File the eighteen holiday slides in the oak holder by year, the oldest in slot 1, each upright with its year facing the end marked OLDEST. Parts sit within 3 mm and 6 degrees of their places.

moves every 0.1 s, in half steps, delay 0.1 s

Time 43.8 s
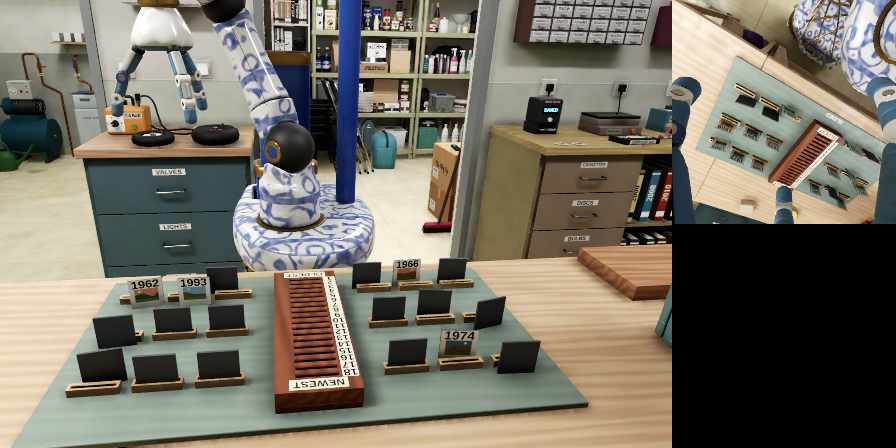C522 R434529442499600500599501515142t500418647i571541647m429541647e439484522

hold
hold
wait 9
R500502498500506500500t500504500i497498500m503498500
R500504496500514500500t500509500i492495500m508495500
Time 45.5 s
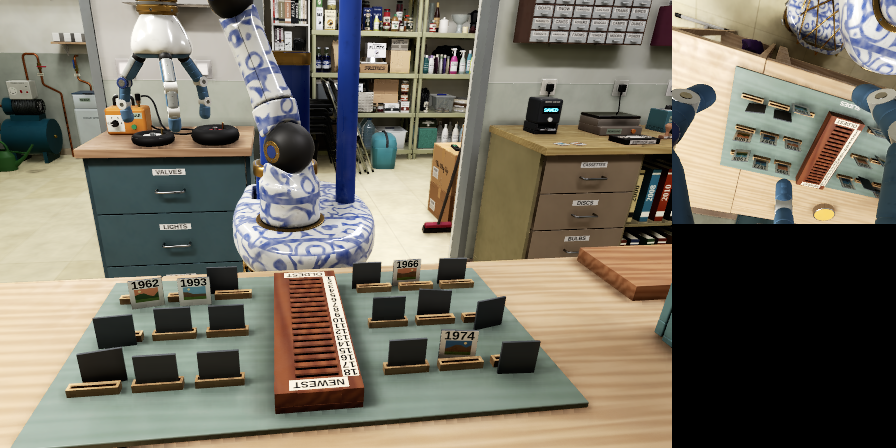C522 R433534439500600501597501477120t500432647i559534647m441534647e447481519

R496536480500580502500t500505500i491495500m509495500
R498536480500582502500t500506500i491495500m509495500
R496536480500582502500t500507500i491495500m509495500
R495536478500582502500t500507500i490495500m510495500
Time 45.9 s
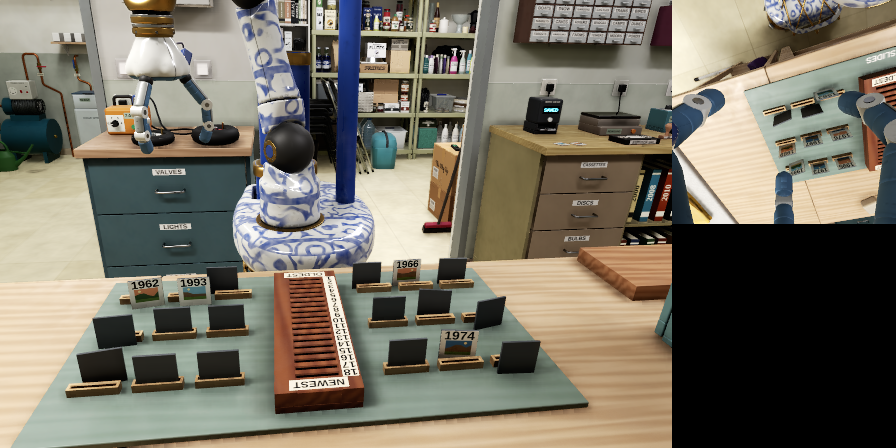C522 R433542435499600502567502426098t500439647i548528647m452528647e458476512

R496538480498582502500t500508500i490494500m510494500
R496538482498582502500t500508500i490494496m510494496
R496536482500582502500t500508500i490494492m510494492
R496536480500582502500t500508500i490494488m510494488
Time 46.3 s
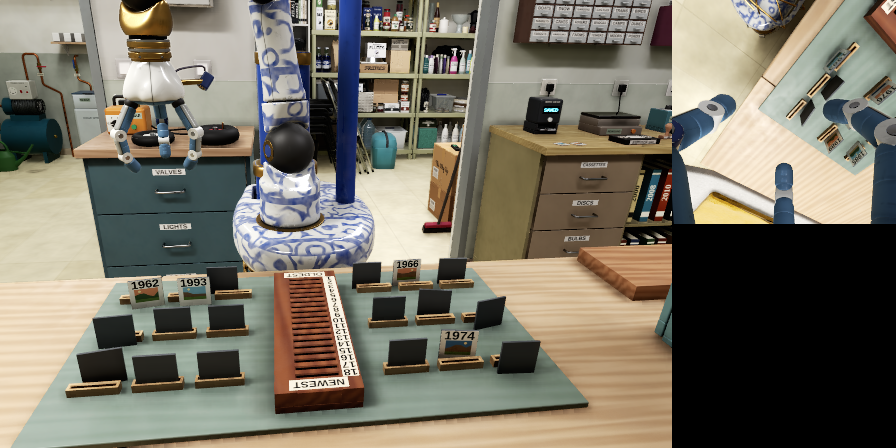C522 R432550431499600503512503401073t500449647i536521644m464521644e466475503

R497538478500582502500t500509497i490494489m510494489
R496538480498582502500t500512492i491494493m510495493
R496536480498582502500t500512489i491495497m509495497
R496536480500582502500t500512489i492495499m508495499e528506452
